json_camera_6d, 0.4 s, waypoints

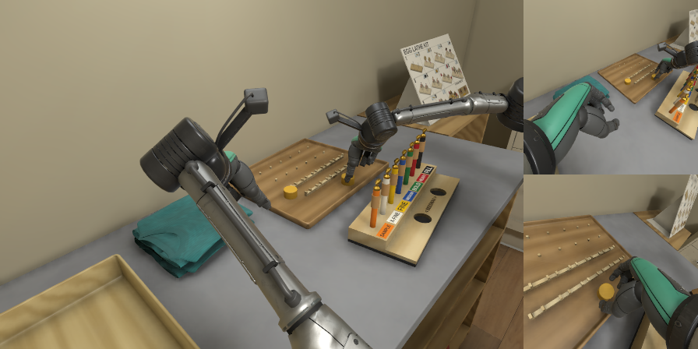R 237 -7 914, -18 83 53, 29 -47 83, 29, tips 15 16 124, 15 77 126, 6 44 75, -10 41 66, -22 39 59. L -2 37 550, 58 58 57, 38 43 -82, 8, tips 15 -31 124, 16 -63 125, 6 -44 74, -10 -40 66, -22 -39 60. Base. Camera 489, -7 -87 -48
{"right": {"position": [0.237, -0.007, 0.914], "rotation": [-0.941, -0.302, 0.155, 0.289, -0.474, 0.832], "gripper": 0.029, "thumb": [0.015, 0.016, 0.124], "index": [0.015, 0.077, 0.126], "middle": [0.006, 0.044, 0.075], "ring": [-0.010, 0.041, 0.066], "little": [-0.022, 0.039, 0.059]}, "left": {"position": [-0.002, 0.037, 0.550], "rotation": [0.717, -0.696, -0.027, 0.384, 0.427, -0.819], "gripper": 0.008, "thumb": [0.015, -0.031, 0.124], "index": [0.016, -0.063, 0.125], "middle": [0.006, -0.044, 0.074], "ring": [-0.010, -0.040, 0.066], "little": [-0.022, -0.039, 0.060]}, "base": [0.000, 0.000, 0.000]}

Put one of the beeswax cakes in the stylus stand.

{"right": {"position": [0.238, 0.002, 0.919], "rotation": [-0.941, -0.302, 0.155, 0.289, -0.474, 0.832], "gripper": 0.029, "thumb": [0.015, 0.016, 0.124], "index": [0.015, 0.076, 0.126], "middle": [0.006, 0.044, 0.075], "ring": [-0.010, 0.041, 0.066], "little": [-0.021, 0.039, 0.059]}, "left": {"position": [-0.002, 0.037, 0.550], "rotation": [0.718, -0.696, -0.027, 0.384, 0.427, -0.819], "gripper": 0.007, "thumb": [0.015, -0.031, 0.124], "index": [0.015, -0.063, 0.125], "middle": [0.006, -0.043, 0.074], "ring": [-0.010, -0.040, 0.066], "little": [-0.021, -0.039, 0.059]}, "base": [0.000, 0.000, 0.000]}
